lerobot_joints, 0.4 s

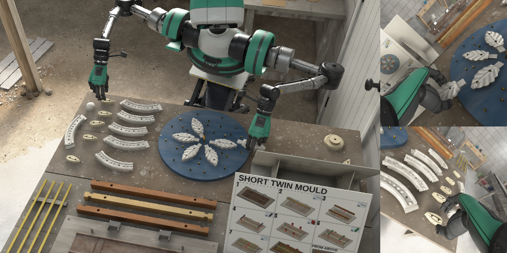R joints 82 106 -67 123 93 -52 4, 448 -389 49, -1 0 -100, 96 26 0, 37, tips 15 21 124, 23 73 125, 6 73 125, -10 40 66, -21 39 59. L joints -42 88 67 131 72 -73 46, 466 319 80, -2 0 -100, -100 -7 2, 42, tips 15 -17 124, 24 -75 125, 7 -75 125, -10 -43 56, -22 -42 51. Torso joints 163. Base. Camera 1527 523 1309, -62 -28 -73, -42 91 1
{"right_j1.pos": 81.8, "right_j2.pos": 105.6, "right_j3.pos": -67.4, "right_j4.pos": 123.3, "right_j5.pos": 93.4, "right_j6.pos": -51.7, "right_j7.pos": 4.5, "right_grip.pos": 38, "right_thumb_x.pos": 15.2, "right_thumb_y.pos": 21.3, "right_thumb_z.pos": 123.9, "right_index_x.pos": 23.5, "right_index_y.pos": 73.0, "right_index_z.pos": 125.0, "right_middle_x.pos": 6.0, "right_middle_y.pos": 73.0, "right_middle_z.pos": 124.7, "right_ring_x.pos": -9.7, "right_ring_y.pos": 40.1, "right_ring_z.pos": 65.8, "right_little_x.pos": -21.4, "right_little_y.pos": 38.9, "right_little_z.pos": 59.5, "left_j1.pos": -42.2, "left_j2.pos": 88.5, "left_j3.pos": 66.7, "left_j4.pos": 131.0, "left_j5.pos": 71.6, "left_j6.pos": -73.2, "left_j7.pos": 46.0, "left_grip.pos": 44, "left_thumb_x.pos": 15.3, "left_thumb_y.pos": -17.5, "left_thumb_z.pos": 124.4, "left_index_x.pos": 23.5, "left_index_y.pos": -74.5, "left_index_z.pos": 125.5, "left_middle_x.pos": 6.5, "left_middle_y.pos": -75.1, "left_middle_z.pos": 125.3, "left_ring_x.pos": -10.1, "left_ring_y.pos": -42.5, "left_ring_z.pos": 56.0, "left_little_x.pos": -21.7, "left_little_y.pos": -41.6, "left_little_z.pos": 50.9, "t1.pos": 162.6, "forward.pos": 0.0, "left.pos": 0.0, "turn_left.pos": 0.0}

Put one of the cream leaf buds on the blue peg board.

{"right_j1.pos": 81.8, "right_j2.pos": 105.5, "right_j3.pos": -67.5, "right_j4.pos": 123.2, "right_j5.pos": 93.4, "right_j6.pos": -51.6, "right_j7.pos": 4.5, "right_grip.pos": 40, "right_thumb_x.pos": 15.2, "right_thumb_y.pos": 20.1, "right_thumb_z.pos": 124.0, "right_index_x.pos": 23.3, "right_index_y.pos": 73.8, "right_index_z.pos": 124.8, "right_middle_x.pos": 6.0, "right_middle_y.pos": 73.7, "right_middle_z.pos": 124.9, "right_ring_x.pos": -9.7, "right_ring_y.pos": 40.2, "right_ring_z.pos": 65.3, "right_little_x.pos": -21.1, "right_little_y.pos": 38.9, "right_little_z.pos": 59.0, "left_j1.pos": -46.3, "left_j2.pos": 113.5, "left_j3.pos": 69.6, "left_j4.pos": 134.7, "left_j5.pos": 67.9, "left_j6.pos": -94.3, "left_j7.pos": 100.5, "left_grip.pos": 29, "left_thumb_x.pos": 16.3, "left_thumb_y.pos": -35.5, "left_thumb_z.pos": 121.3, "left_index_x.pos": 22.6, "left_index_y.pos": -66.2, "left_index_z.pos": 124.2, "left_middle_x.pos": 6.3, "left_middle_y.pos": -65.8, "left_middle_z.pos": 123.0, "left_ring_x.pos": -10.1, "left_ring_y.pos": -43.1, "left_ring_z.pos": 55.7, "left_little_x.pos": -21.0, "left_little_y.pos": -40.8, "left_little_z.pos": 51.5, "t1.pos": 162.8, "forward.pos": -0.1, "left.pos": 0.0, "turn_left.pos": 0.0}
